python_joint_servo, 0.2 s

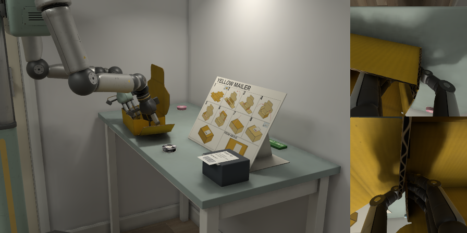R joints 9 15 -36 87 -9 -69 -39, 525 -109 29, 36 -2 -93, 8 100 1, 0, tips 0 -12 143, 23 4 146, 0 3 146, -23 2 146. L joints -3 -4 -4 90 -21 -69 -72, 501 109 28, 28 -21 -94, 12 98 -18, 35, tips 0 25 143, 23 -29 146, 0 -28 146, -23 -28 146. Torso joints 924. Base. Camera -198 -1561 526, 48 84 -27, 87 -49 0
right.servo_j([0.154, 0.254, -0.633, 1.518, -0.153, -1.199, -0.681])
right.gripper.move(0.000)
right.move_thumb(0.000, -0.012, 0.143)
right.move_index(0.023, 0.004, 0.146)
right.move_middle(0.000, 0.003, 0.146)
right.move_ring(-0.023, 0.002, 0.146)
left.servo_j([-0.045, -0.065, -0.067, 1.569, -0.360, -1.207, -1.252])
left.gripper.move(0.035)
left.move_thumb(0.000, 0.025, 0.143)
left.move_index(0.023, -0.029, 0.146)
left.move_middle(0.000, -0.028, 0.146)
left.move_ring(-0.023, -0.028, 0.146)
torso.move(0.924)
base.move(0.000, 0.000, 0.000)

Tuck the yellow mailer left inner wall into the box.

right.servo_j([0.156, 0.252, -0.640, 1.488, -0.151, -1.182, -0.683])
right.move_thumb(0.000, 0.004, 0.136)
right.move_index(0.023, -0.007, 0.142)
right.move_middle(0.000, -0.006, 0.142)
right.move_ring(-0.023, -0.007, 0.142)
left.servo_j([-0.042, -0.062, -0.095, 1.571, -0.341, -1.212, -1.241])
left.gripper.move(0.019)
left.move_thumb(0.000, 0.018, 0.142)
left.move_index(0.023, -0.023, 0.145)
left.move_middle(0.000, -0.022, 0.145)
left.move_ring(-0.023, -0.023, 0.146)
